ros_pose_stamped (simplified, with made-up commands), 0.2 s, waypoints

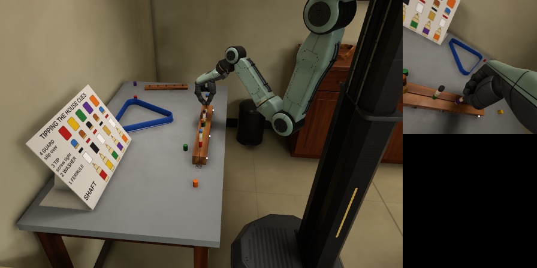R 455 -264 139, 0 -1 -100, 94 -33 0, 0, tips 20 44 149, 29 59 148, 8 68 150, -13 49 77. Base. Camera 389 950 767, 6 -83 -55, -100 -7 1
pose: {position: {x: 0.4551, y: -0.2644, z: 0.1394}, orientation: {x: 0.817, y: 0.577, z: -0.002, w: 0.002}}
gripper: {position: 0.0005}
thumb: {thumb_x: 0.0201, thumb_y: 0.0437, thumb_z: 0.1486}
index: {index_x: 0.0294, index_y: 0.0589, index_z: 0.1479}
middle: {middle_x: 0.0083, middle_y: 0.0677, middle_z: 0.1502}
ring: {ring_x: -0.0132, ring_y: 0.0488, ring_z: 0.0768}
base: {forward: 0.0000, left: 0.0000, turn_left: 0.000}

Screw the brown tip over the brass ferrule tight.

pose: {position: {x: 0.4566, y: -0.2646, z: 0.1403}, orientation: {x: 0.827, y: 0.563, z: -0.002, w: 0.002}}
gripper: {position: 0.0000}
thumb: {thumb_x: 0.0217, thumb_y: 0.0673, thumb_z: 0.1400}
index: {index_x: 0.0280, index_y: 0.0545, index_z: 0.1452}
middle: {middle_x: 0.0075, middle_y: 0.0546, middle_z: 0.1441}
ring: {ring_x: -0.0132, ring_y: 0.0488, ring_z: 0.0738}
